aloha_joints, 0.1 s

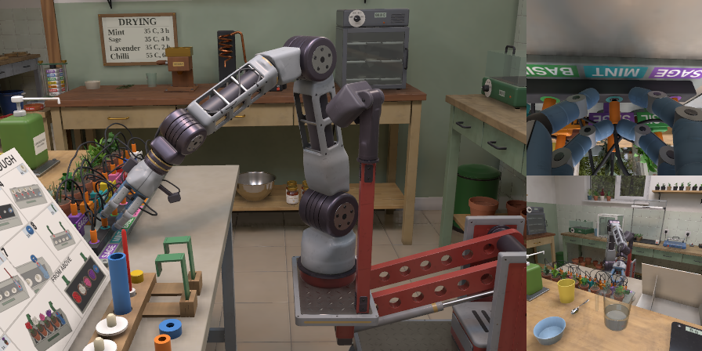R joints -38 5 111 -40 31 -30, 809 288 859, 67 10 -74, -12 99 2, 29, tips 18 -23 147, 18 23 146, -18 9 144, -18 -8 144. Torso joints 77. Base. Camera 437 1382 1295, 3 -95 -30, -100 -2 -2
[-0.657, 0.088, 1.944, -0.691, 0.545, -0.525, 0.23, 0.018, -0.023, 0.147, 0.018, 0.023, 0.146, -0.018, 0.009, 0.144, -0.018, -0.008, 0.144, 0.077, 0.000, 0.000, 0.000]

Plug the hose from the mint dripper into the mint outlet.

[-0.656, 0.105, 1.964, -0.715, 0.523, -0.494, 0.23, 0.018, -0.023, 0.146, 0.018, 0.023, 0.146, -0.020, -0.001, 0.139, -0.019, 0.002, 0.139, 0.077, 0.000, 0.000, 0.000]
